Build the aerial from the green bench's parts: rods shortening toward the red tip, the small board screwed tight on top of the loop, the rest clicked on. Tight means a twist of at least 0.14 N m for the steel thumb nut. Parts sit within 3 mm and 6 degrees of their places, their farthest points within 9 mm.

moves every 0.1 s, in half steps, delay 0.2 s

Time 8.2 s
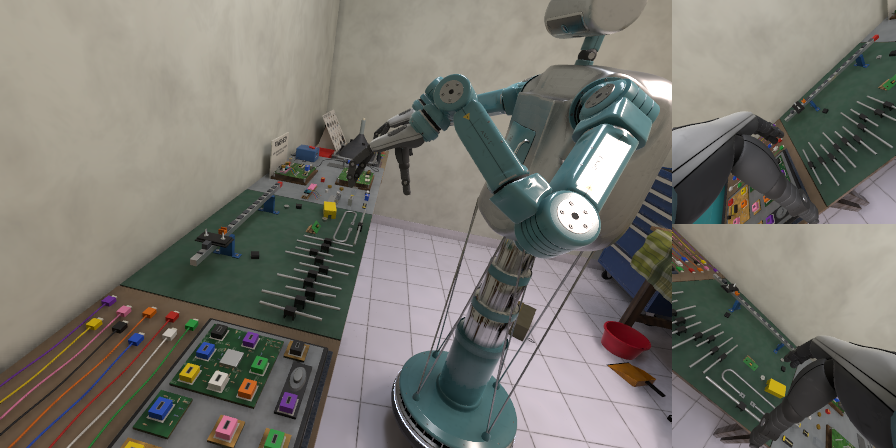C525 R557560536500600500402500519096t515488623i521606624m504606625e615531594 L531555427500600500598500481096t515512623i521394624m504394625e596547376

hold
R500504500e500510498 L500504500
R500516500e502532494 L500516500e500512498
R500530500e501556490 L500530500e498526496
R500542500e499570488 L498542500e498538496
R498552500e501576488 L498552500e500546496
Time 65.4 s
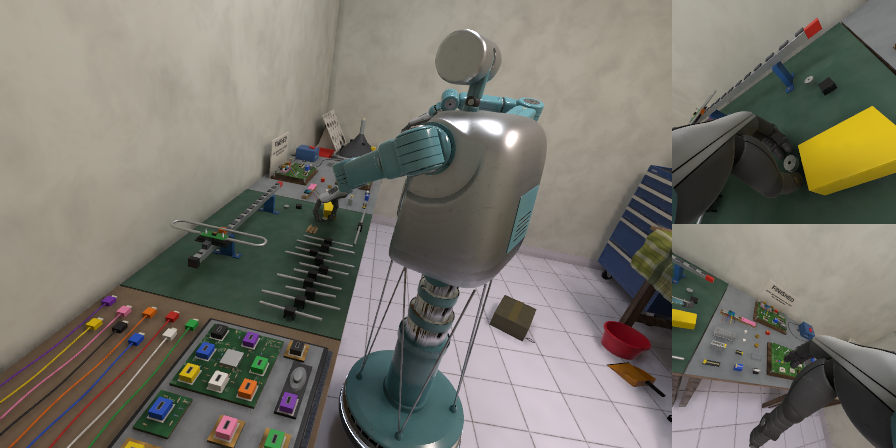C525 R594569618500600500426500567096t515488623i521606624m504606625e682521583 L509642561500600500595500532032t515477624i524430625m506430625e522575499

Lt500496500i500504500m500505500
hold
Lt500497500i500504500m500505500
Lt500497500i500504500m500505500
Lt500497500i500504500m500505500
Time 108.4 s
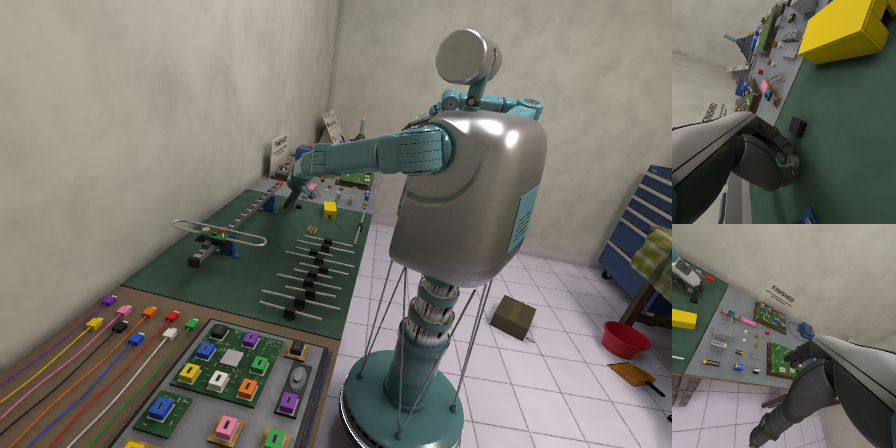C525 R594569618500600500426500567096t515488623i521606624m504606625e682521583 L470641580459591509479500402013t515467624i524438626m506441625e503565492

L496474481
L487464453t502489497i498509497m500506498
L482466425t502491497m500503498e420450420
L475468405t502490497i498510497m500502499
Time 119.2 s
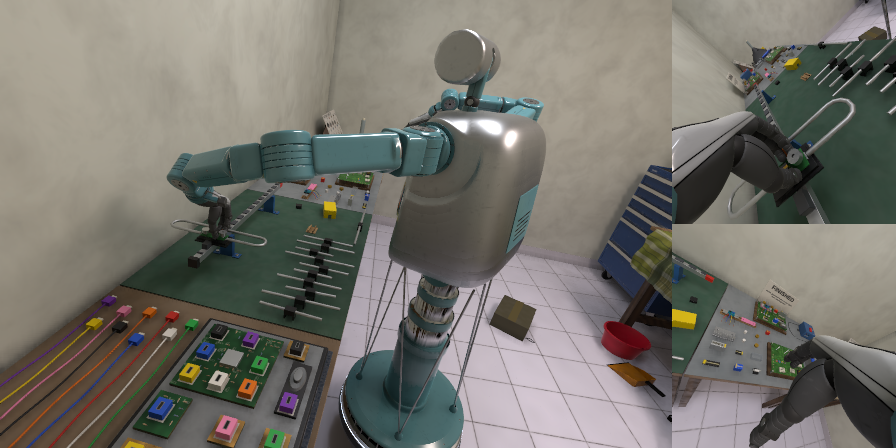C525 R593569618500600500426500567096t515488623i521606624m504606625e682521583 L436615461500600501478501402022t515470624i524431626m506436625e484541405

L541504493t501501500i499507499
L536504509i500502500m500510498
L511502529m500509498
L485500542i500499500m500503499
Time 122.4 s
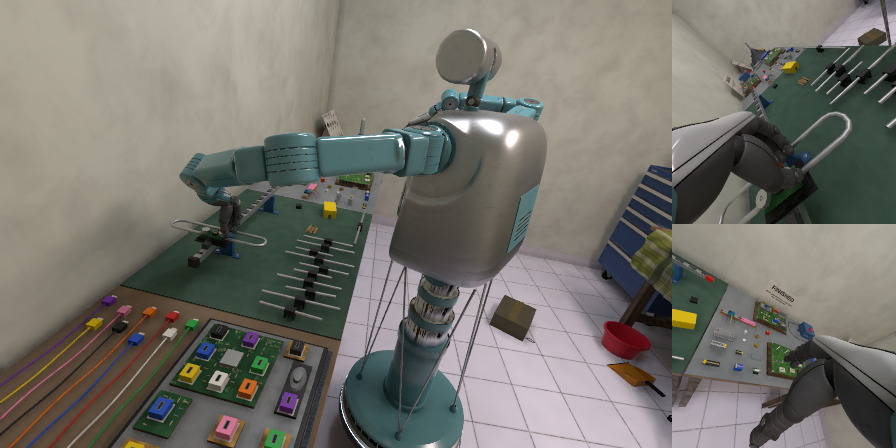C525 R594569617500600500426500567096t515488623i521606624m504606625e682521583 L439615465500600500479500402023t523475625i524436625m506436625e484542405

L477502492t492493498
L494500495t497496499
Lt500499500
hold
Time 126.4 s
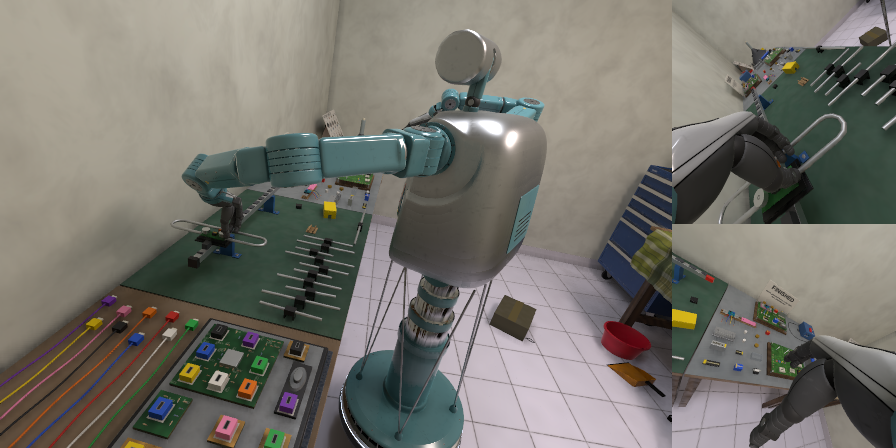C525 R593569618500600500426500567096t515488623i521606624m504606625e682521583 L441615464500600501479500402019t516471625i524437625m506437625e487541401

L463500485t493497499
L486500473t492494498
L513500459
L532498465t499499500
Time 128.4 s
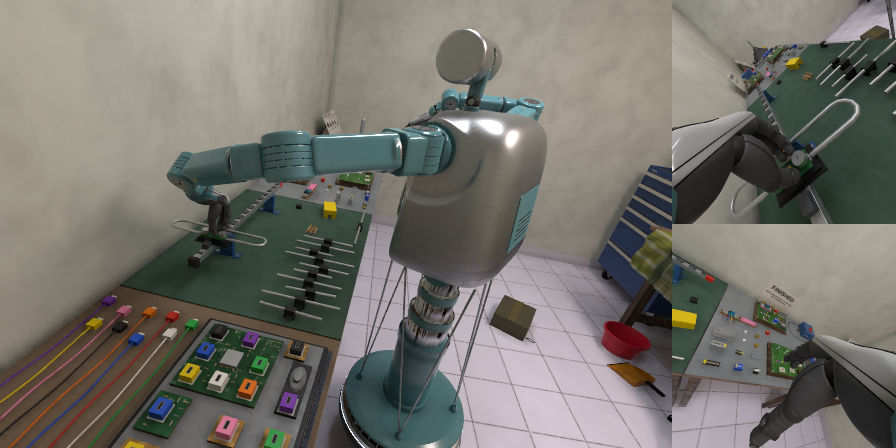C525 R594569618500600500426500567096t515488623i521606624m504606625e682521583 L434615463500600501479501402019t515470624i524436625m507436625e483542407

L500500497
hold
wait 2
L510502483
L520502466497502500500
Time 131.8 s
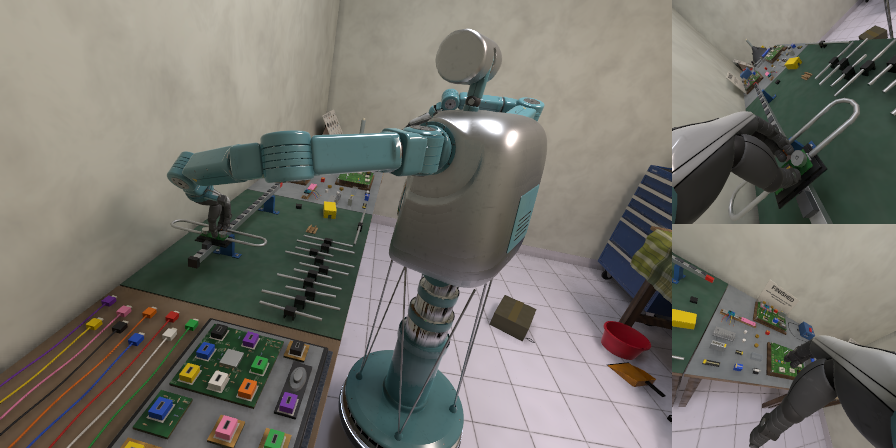C525 R594569618500600500426500567096t515488623i521606624m504606625e682521583 L434615463500600500479500402020t514471625i524436625m506435625e483542408

Lt500506500i500493501m500494500
hold
Li500498500
Lm500499500
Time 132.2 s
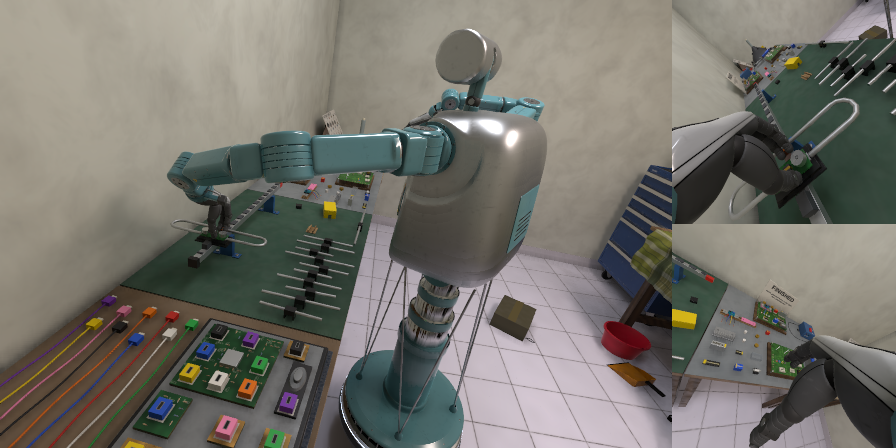C525 R594569618500600500426500567096t515488623i521606624m504606625e682521583 L434615463500600500479500402031t515476625i524430626m506430625e483542408

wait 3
L502500499500494500500
L506500498500482500500
L511500495500470500500
L514502492500464500500
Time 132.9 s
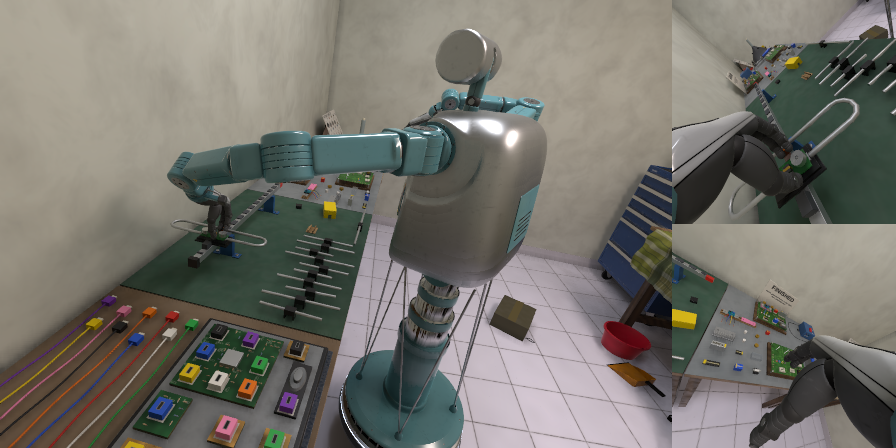C525 R594569618500600500426500567096t515488623i521606624m504606625e682521583 L434615463500600500482500402033t515477625i524429626m506429625e484542406

L513502494501466502500
L511500495503468500500
L508498497502476499500
hold
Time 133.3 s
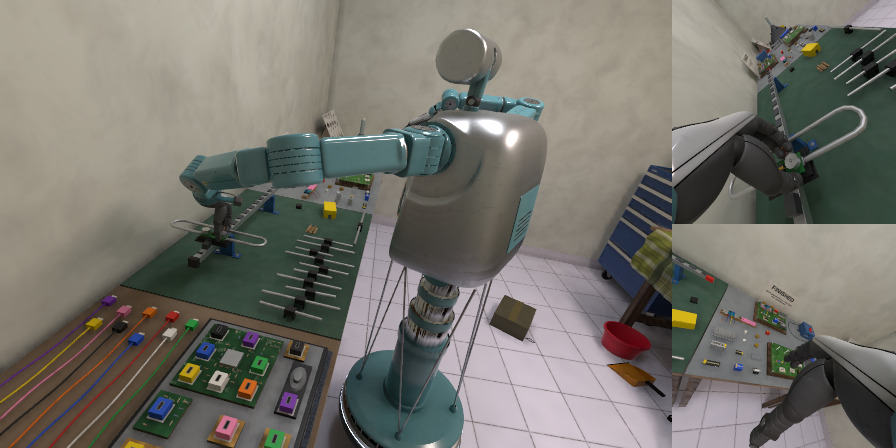C525 R594569618500600500426500567096t515488623i521606624m504606625e682521583 L437615462499600500506500400033t515477625i524429626m506429625e489541397

hold
hold
Lt501493500i500506500m500505500
hold
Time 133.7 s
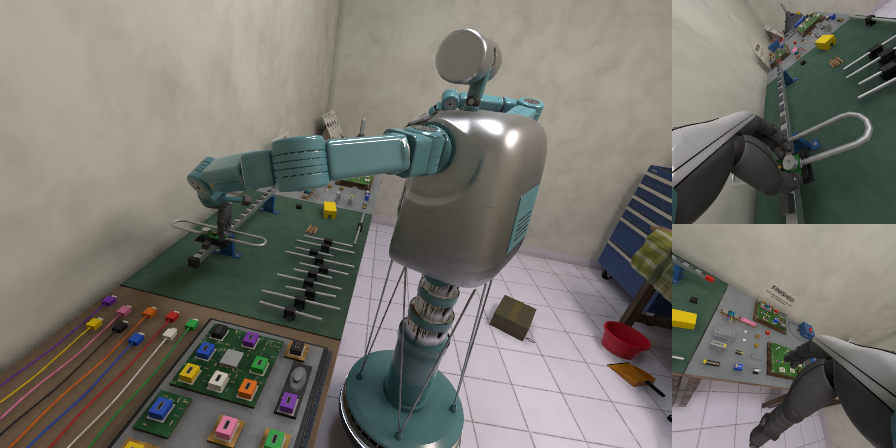C525 R594569618500600500426500567096t515488623i521606624m504606625e682521583 L438615462500600500513500401033t515477625i524429626m506429625e490541396

Lt500494500i500506500m500505500
Lt500495500i500506500m500505500
Lt500495500i500506500m500505500
Lt500494500i500507500m500506500
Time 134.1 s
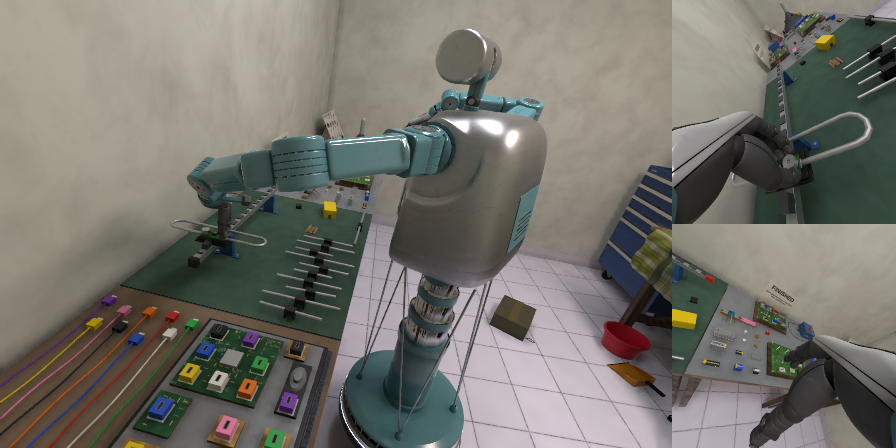C525 R594569618500600500426500567096t515488623i521606624m504606625e682521583 L438615462500600500513500401018t515469625i524436626m506435626e490541396

Lt500494498i499504499m500503499
Lt501483493i498508496m500507496
Lt503473488i497513494m499512493
Lt503471487i498515494m499514493
L499500498500508500500
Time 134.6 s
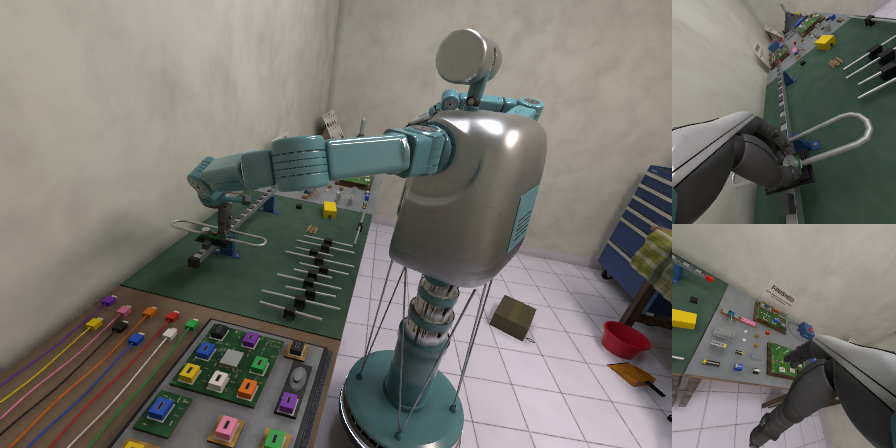C525 R594569618500600500426500567096t515488623i521606624m504606625e682521583 L438615462500600500513500401013t516466624i524439626m507438625e489541396

L499500498500524500500
L497500500498538501500t502474488
L498500501498542501500
L498500501500542500500
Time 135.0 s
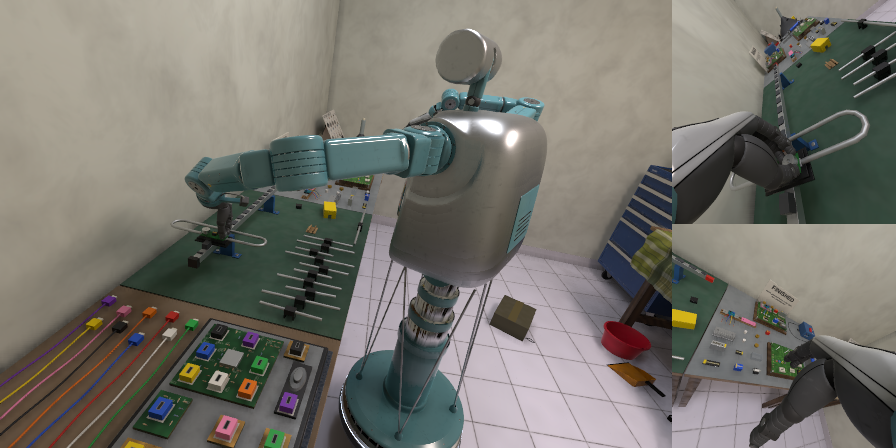C525 R594569618500600500426500567096t515488623i521606624m504606625e682521583 L438615462500600500503500400012t517465624i525439625m506438625e488541399

L497498500500542500500t498474489i496516494m500512495
L496500501500542500500
L497500502500540500500e478502545
L497500502500540500500t495474488m500510495
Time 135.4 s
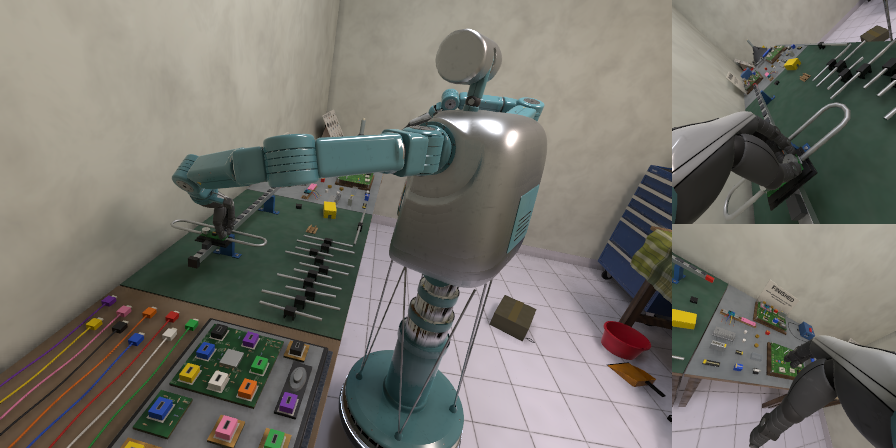C525 R594569618500600500426500567096t515488623i521606624m504606625e682521583 L437615462500600500476500403011t520465624i525438626m506439624e484542404

L495498503498542501500
L495498503498542501500t493474489
L495500503500542503500
L495500503501542502500
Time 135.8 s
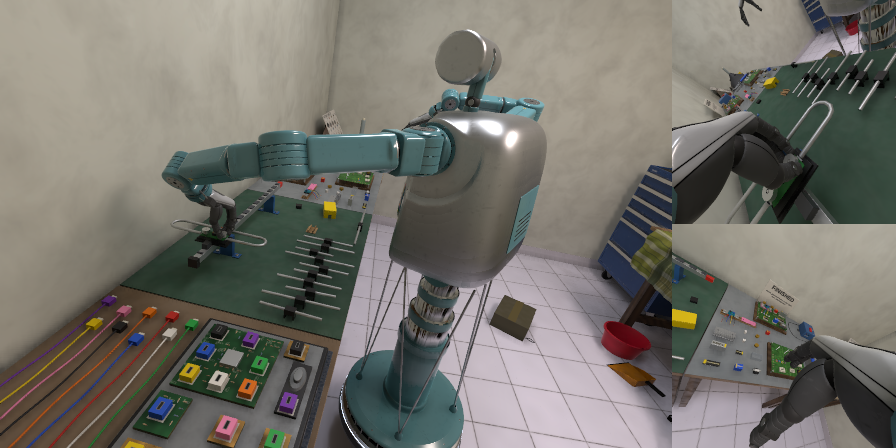C525 R594569618500600500426500567096t515488623i521606624m504606625e682521583 L437615462500600500449501414011t521465624i523438626m506440624e480543414

L498498504500542500500t491474488i498518493
L500500503498542501500
L501498504498542501500t496474489m499507497
L502498503498534501500
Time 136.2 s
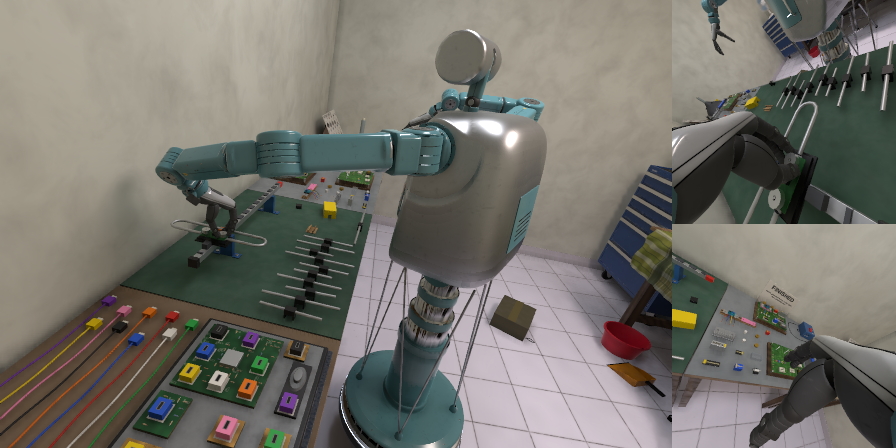C525 R594569618500600500426500567096t515488623i521606624m504606625e682521583 L437615462500600501426501432011t517465624i524436626m506441624e477546424

hold
L502498503500506500500
hold
hold
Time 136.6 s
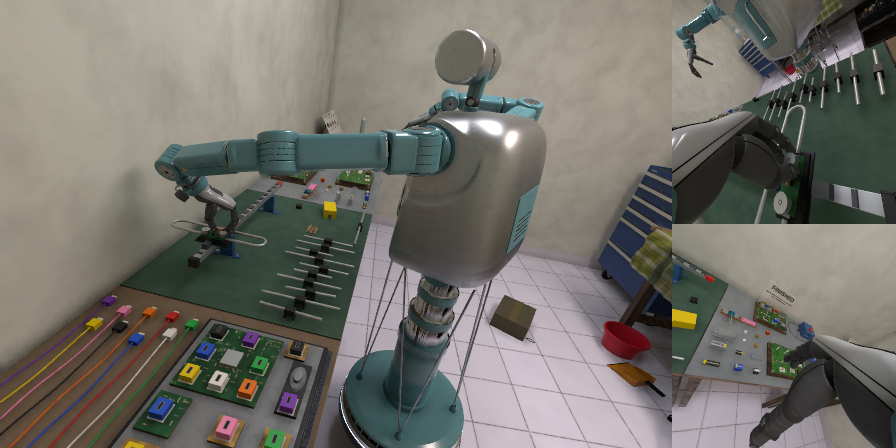C525 R593569618500600500426500567096t515488623i521606624m504606625e682521583 L437615462500600500413500450010t516465624i525438626m505442624e476547432

Lt497480492i497514495m500505497
Lt499493498i499505499m500502499
Lt500501500i500499500m500499500
Li500499500m500498500
Lt499501499i500498499m500497500
L498500501t499501499i500497499m500497500
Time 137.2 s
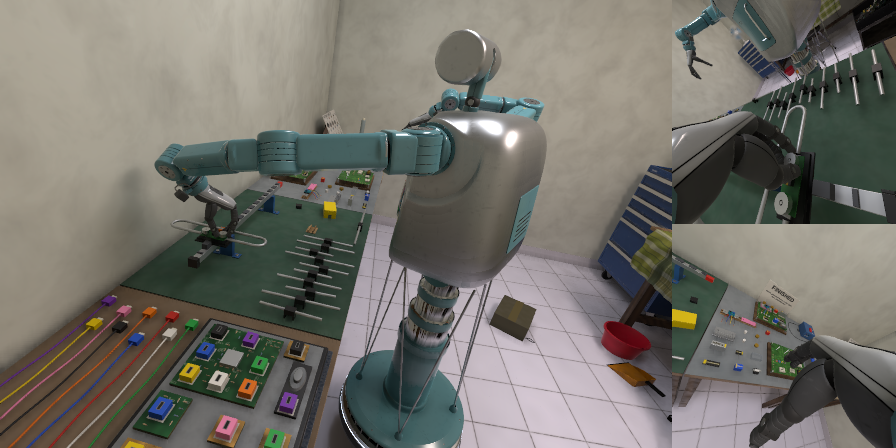C525 R594569618500600500426500567096t515488623i521606624m504606625e682521583 L437615463500600501413500450014t518467624i526437626m505442624e476547432

Lt498505500i500495500m500494501
Lt498510500i499493500m501491501
Lt497511500i498496500
Lt497509500m501495501
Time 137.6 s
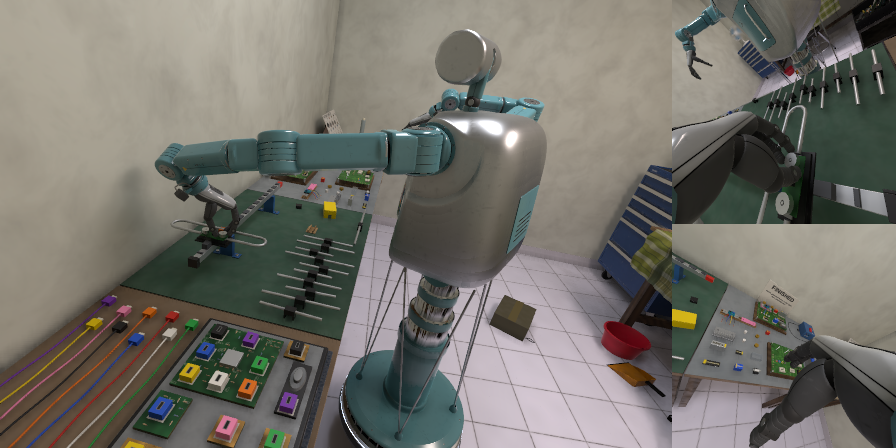C525 R594569618500600500426500567096t515488623i521606624m504606625e682521583 L437615463500600501413500451022t517471624i526432625m505436624e476548432

L502500499500498500500t499502500
L505500497500484500500t500498500
L505500494500468500500e508480448
L504500495500444500500
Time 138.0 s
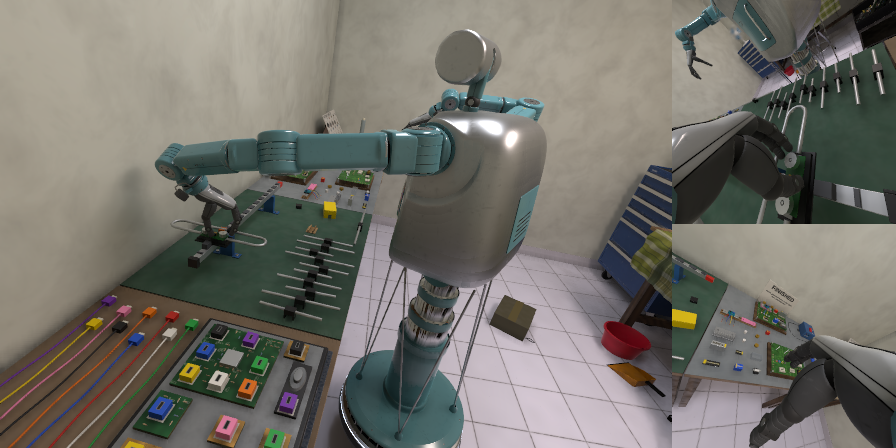C525 R594569618500600500426500567096t515488623i521606624m504606625e682521583 L437615463500600500413500450036t515480624i524429625m506430625e476547432

L503500498500426500500t500499501
L502500499500418500500
L500498500503416500500
L500498500503416500500
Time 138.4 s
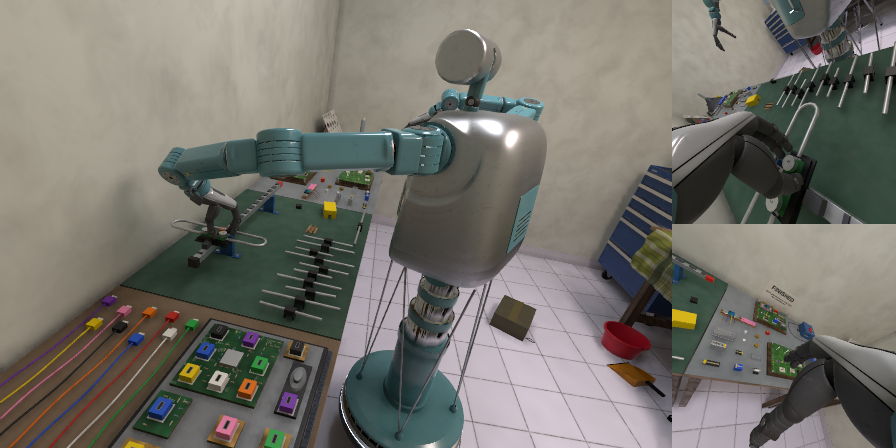C525 R594569618500600500426500567096t515488623i521606624m504606625e682521583 L438615462500600500437499423033t515477624i524429625m506430625e479544418

L499498498503418500500
L499500498500434500500
L500500497500452500500
L502500499502474499500
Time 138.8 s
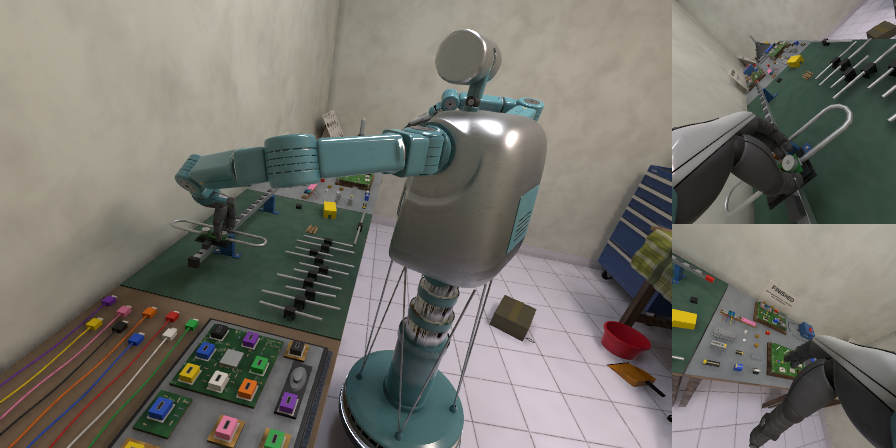C525 R594569618500600500426500567096t515488623i521606624m504606625e682521583 L438615462499600500497500400033t515477625i524429625m506430625e488541398

hold
hold
Lt500496500i500502501m500503500
Lt500494500i500504501m500505500
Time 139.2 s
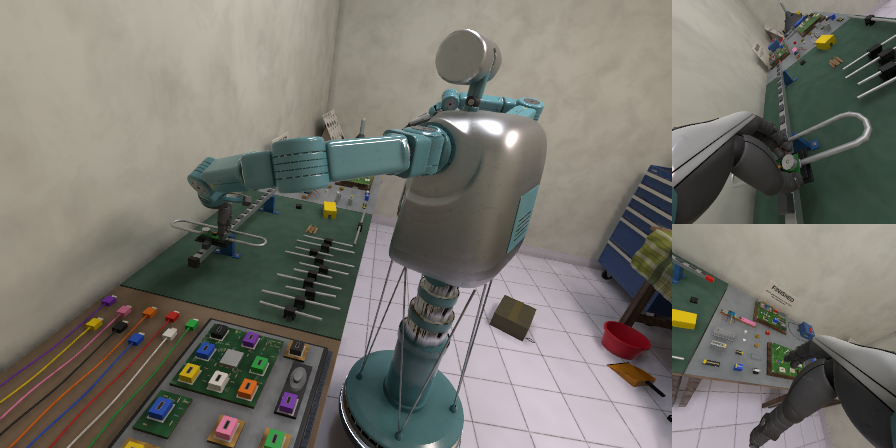C525 R594569618500600500426500567096t515488623i521606624m504606625e682521583 L438615462500600500514500401033t515477625i524429625m506430625e490541396

Lt500494500i500505500m500505500
Lt500494500i500507500m501505500
Lt500495500i500507500m501505500
Lt500495500i500506500m500505500
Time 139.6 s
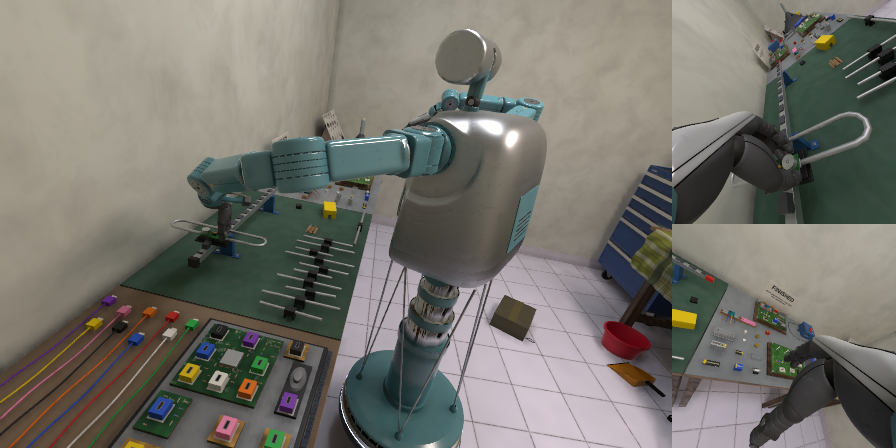C525 R594569618500600500426500567096t515488623i521606624m504606625e682521583 L438615462500600500513500401022t515471625i524434626m506434625e490541396

L499500498t500494499i500501499m500500499
Lt500493498i499505498m500504498
Lt502483494i498511496m499509496
Lt503474489i497517494m499515494
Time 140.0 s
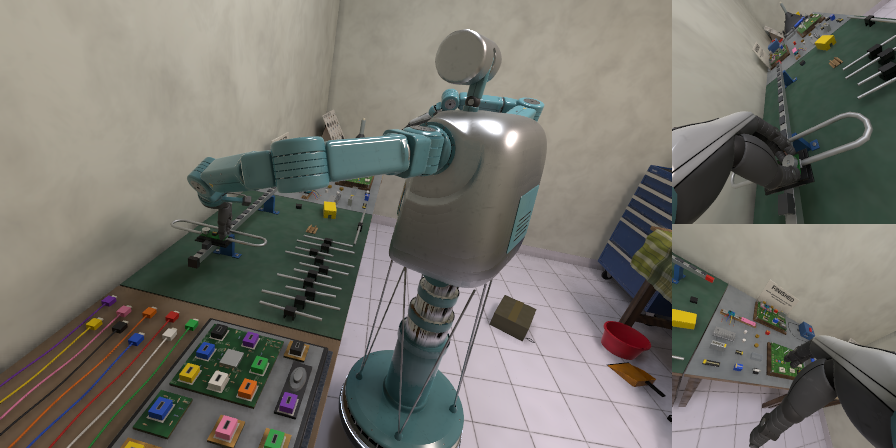C525 R594569618500600500426500567096t515488623i521606624m504606625e682521583 L438615462500600500513500401016t515467625i524437626m507436626e490541396

L500500500500502500500t503472488i497518494m499515494
L498498501500516500500m499515493
L497498500500532500500t504473488
L496498501500540500500i496515494e482500530
L496498501500540503500
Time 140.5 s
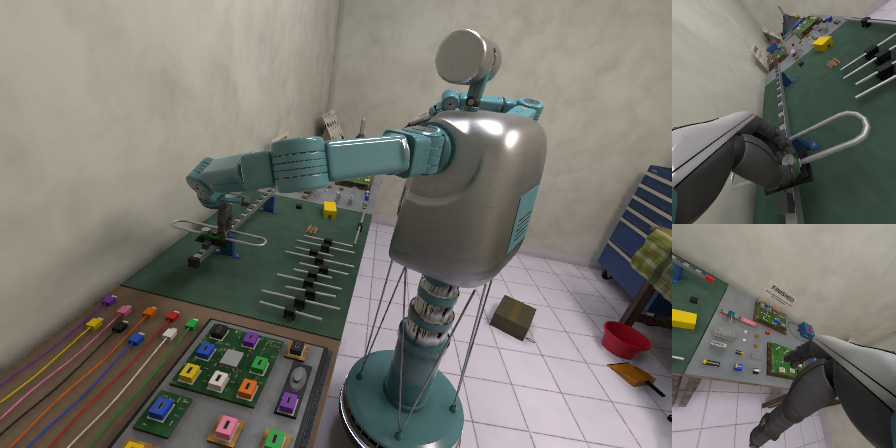C525 R594569618500600500426500567096t515488623i521606624m504606625e682521583 L438615462500600500506500400011t515465624i525440625m506439625e488542398

L496498501500542503500
L496498501500542500500
L497498502500542500500t498474488i497518493m501512494
L497498502500542500500e479504546
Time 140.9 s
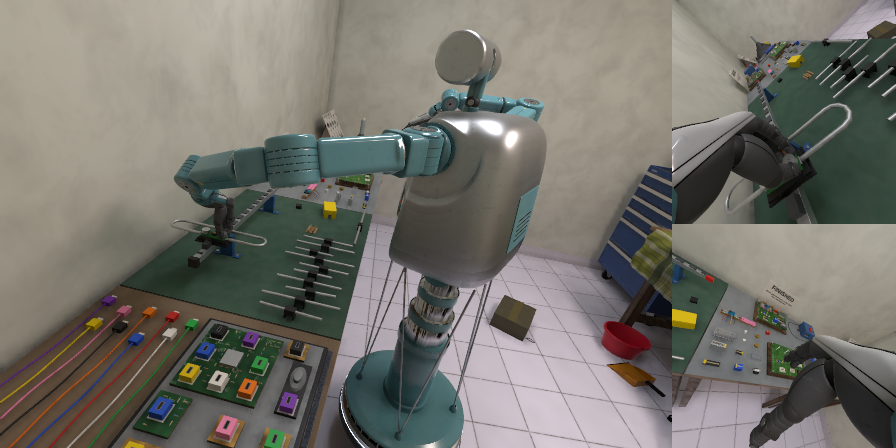C525 R594569618500600500426500567096t515488623i521606624m504606625e682521583 L437615462499600500476500403010t519464624i524438626m505440624e484542405

L497498502498542501500t495474488m500510495
L498498504498542501500
L500498503500542500500t491474488m500508496
L500498503500540500500
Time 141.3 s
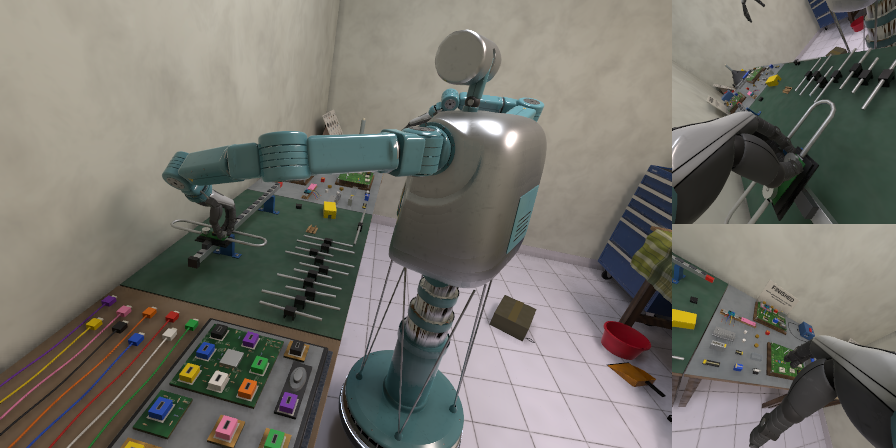C525 R594569618500600500426500567096t515488623i521606624m504606625e682521583 L437615462500600500449500414009t523464624i526438626m505442624e480544415

L500498503498526501500
Lt489475489
hold
Lt487474488
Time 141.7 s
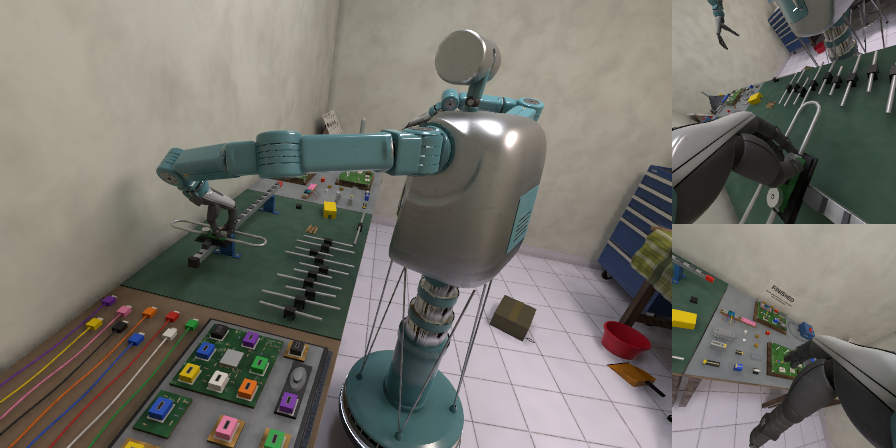C525 R593569618500600500426500567096t515488623i521606624m504606625e682521583 L437615462500600500432500427009t524464624i526438626m506443624e478545421

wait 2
Lt494487495i497510497m500504498
Lt501500500i500501500m500501500
Lt500501500i500499500m500499500
Lt499501500i500499500m500498500
Lt498501500i500498500m500497500
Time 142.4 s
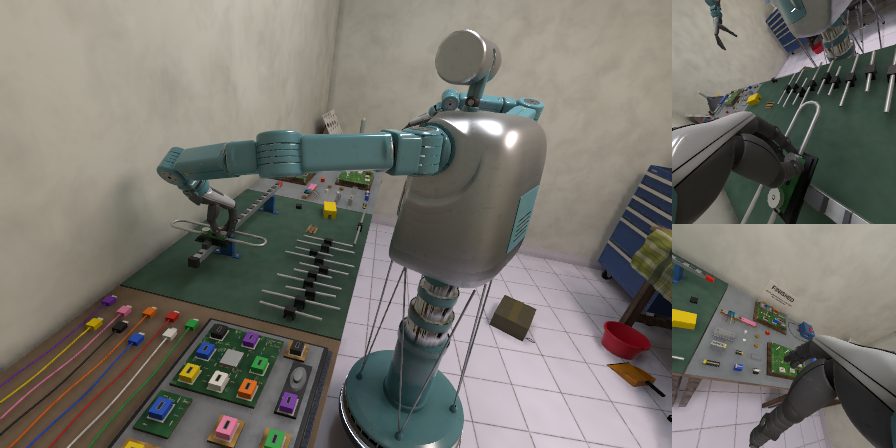C525 R594569618500600500426500567096t515488623i521606624m504606625e682521583 L437615463499600500432500427012t525466624i526436626m505442624e478545421

Lt498502500i500498500m500497500
Lt495509500i499493499m500490500
Lt492512500m501487501
Lt493508500i499496499m501491501
Li499499500m501497501
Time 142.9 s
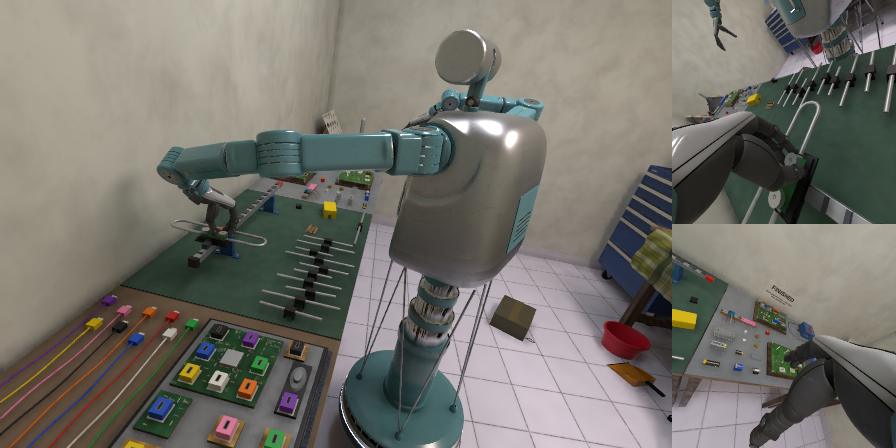C525 R594569618500600500426500567096t515488623i521606624m504606625e682521583 L437615463499600500431500427028t520474624i525430626m506432624e478545421

L500496500t498500500
L500488500
L499484498
L499482498
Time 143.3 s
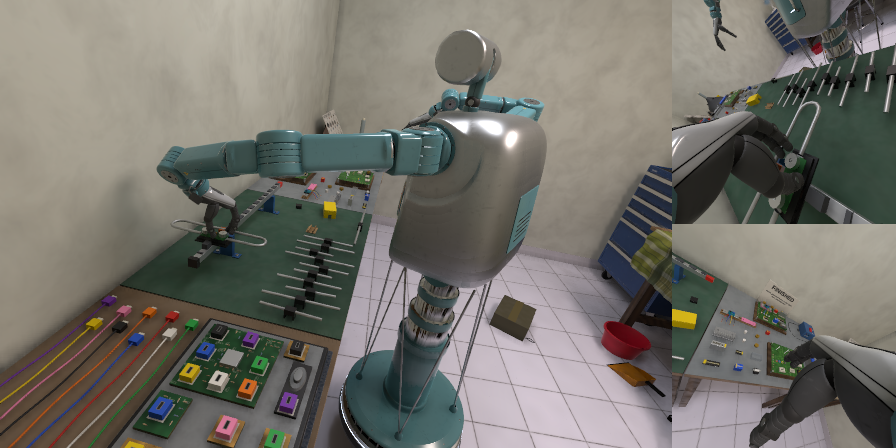C525 R594569618500600500426500567096t515488623i521606624m504606625e682521583 L437614463499600500431500427034t516477624i524429626m507429625e478545421

L500486500
hold
hold
hold
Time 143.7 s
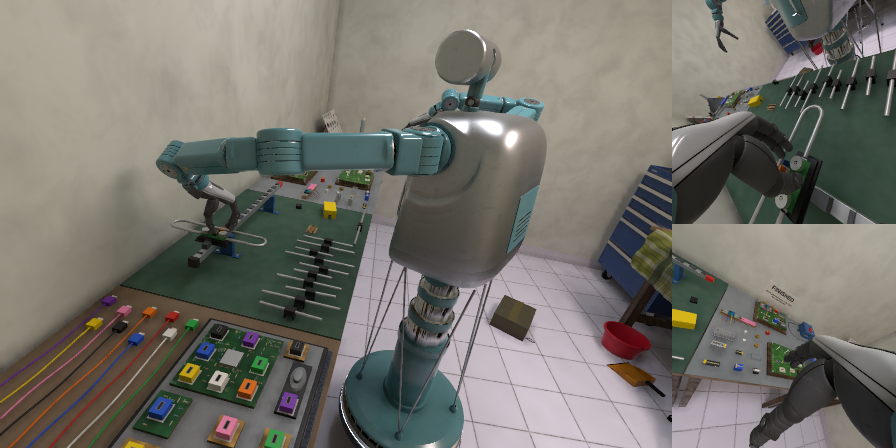C525 R594569618500600500426500567096t515488623i521606624m504606625e682521583 L437611463499600500431500427034t516477624i524429626m507429625e478543420

Lt500501500i500499500m500501500
Lt499508502i498490502m499510494
Lt499521502i496477502m498524477
Lt500529499i494471498m499524462
Lt501526497i497478496m498515462
Li497487496m500504477
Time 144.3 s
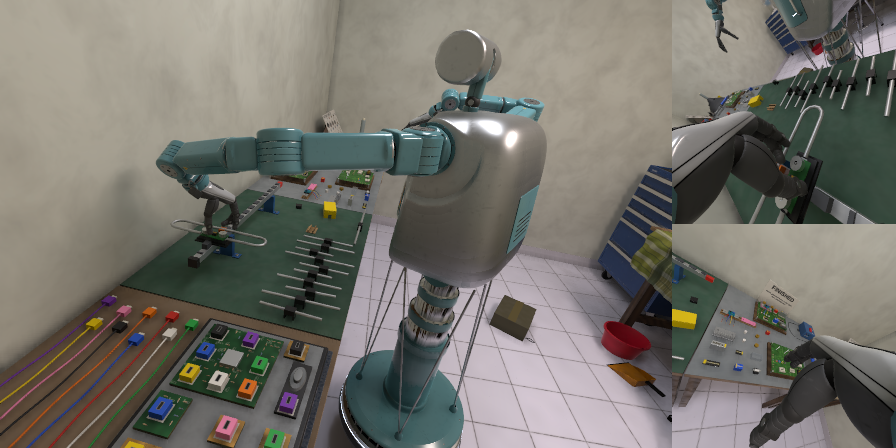C525 R594569618500600500426500567096t515488623i521606624m504606625e682521583 L437611463499600500431500427052t515497626i522407628m505451602e478543420

Lt500507498i498492497m501501491
Li496496498m501501494
Lm501501495
hold
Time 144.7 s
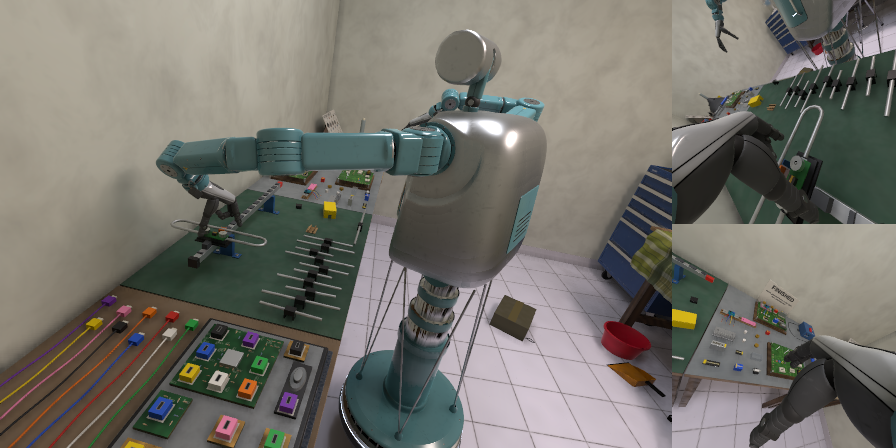C525 R594569618500600500426500567096t515488623i521606624m504606625e682521583 L437612463499600500431500427070t515512623i518398625m505456579e478543420

hold
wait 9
L515496514500498497500t500490501i500503500e501488494
L532492532498494494500t500484501i500509500
L553486551496492491500t500484501i500509500
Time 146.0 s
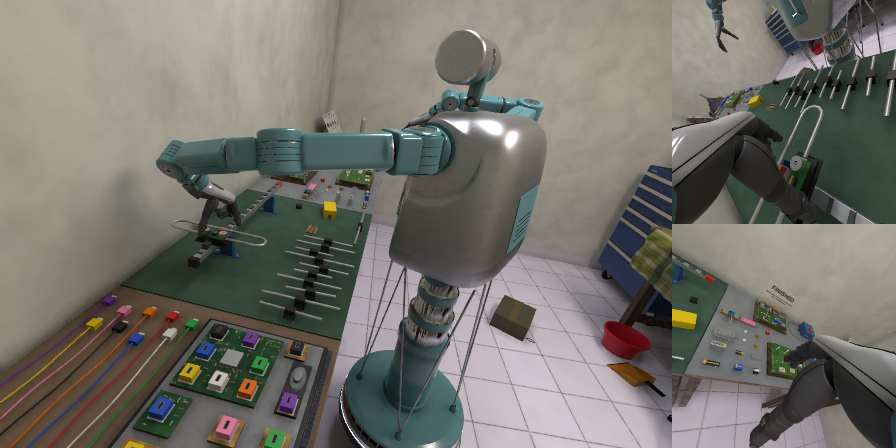C525 R594569618500600500426500567096t515488623i521606624m504606625e682521583 L437611463500600500432500427069t515512623i515399625m506457574e478543420

L570484566494490487500t500486501i500506499
L579484574492488486500t500486500i500508499
L581490578492486486500t500488500i500510500e500486503
L583498581494486485500t500490500i500511500
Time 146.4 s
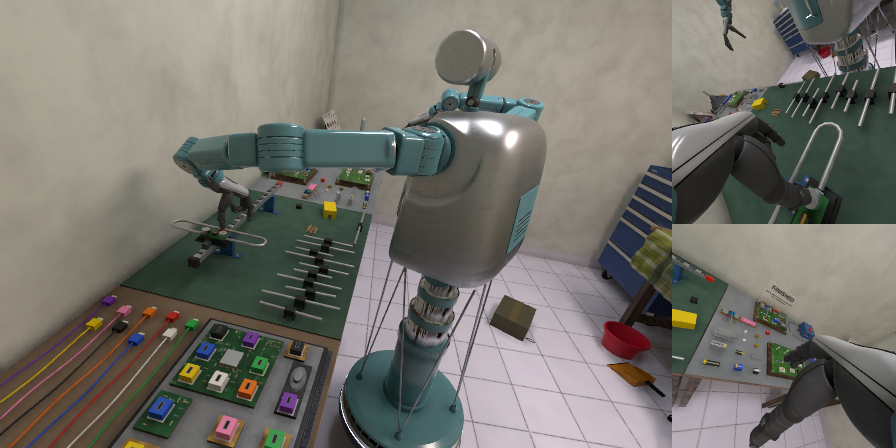C525 R594569618500600500426500567096t515488623i521606624m504606625e682521583 L449609474507600497436502423044t515492625i515410626m506457574e479540417

L585504580494486485500t500498500i500511500
L584512578494486485500t500499500i500505500
L582518579492486486500t500498500i500505500e490504538
L581524578492486486500t500497500e491506543
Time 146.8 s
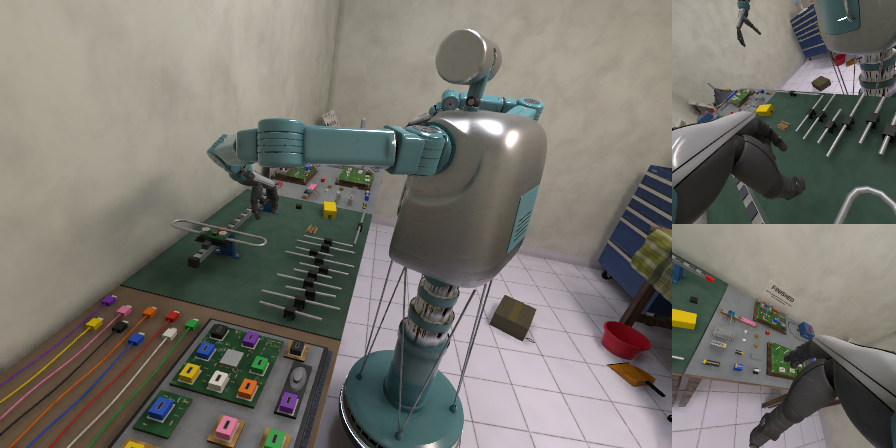C525 R594569618500600500426500567096t515488623i521606624m504606625e682521583 L467609490517598492445503417027t515482624i515424626m506457574e478540421

L581528578495488486500t500497499i500505499e491510550
L580530576495488486500t501488498i501513497m500500498e493514556
L580532576495486486500t500499500i500499500m500499500e495516562
L580530576492486486500e497518566
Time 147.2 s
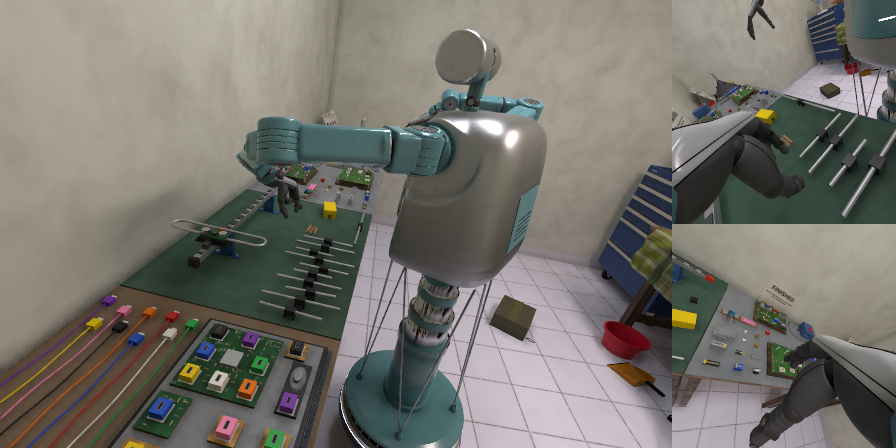C525 R594569618500600500426500567096t515488623i521606624m504606625e682521583 L484614506528595489453504412021t515479624i516429625m506457574e476541432

L581532575492486486500e500522570
L580532576495486486500e505530567
L580530576495486486500e510538566
L580530576495486486500e515538570
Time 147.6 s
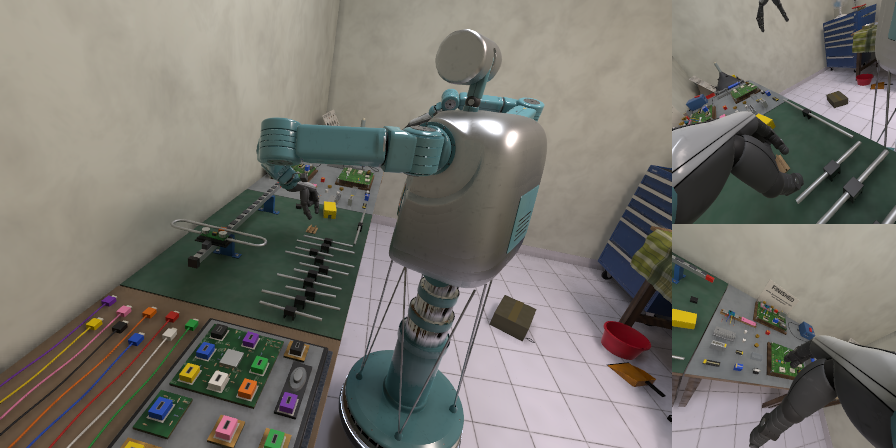C525 R594569618500600500426500567096t515488623i521606624m504606625e682521583 L501620522539591487462503408022t515478624i516427625m506456574e476546446

L581530578494488487500e519532577
L581530578494488487500e526532579
L580534573494486487500e531536576
L577534568495486489500e536544562
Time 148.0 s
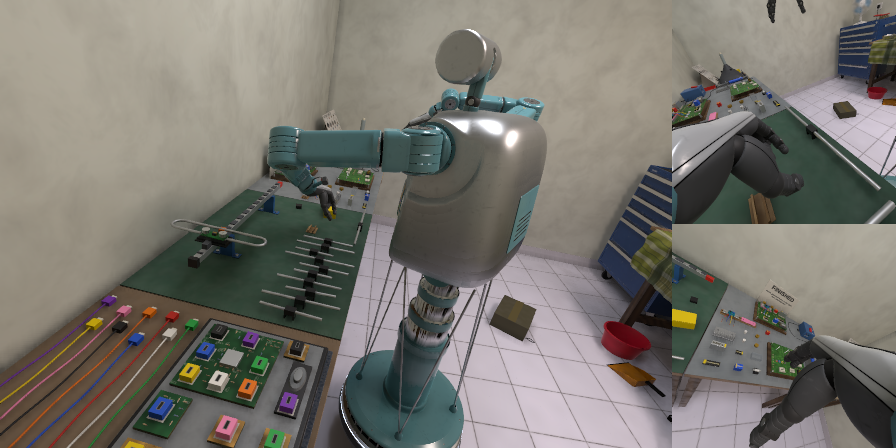C525 R594569618500600500426500567096t515488623i521606624m504606625e682521583 L519626538549586487471502404022t515479624i516427625m506456574e480553462

L572538557495490489500e538548554
L556536534497494492500e530538535
L535534512500496497500e519526516
L514520500
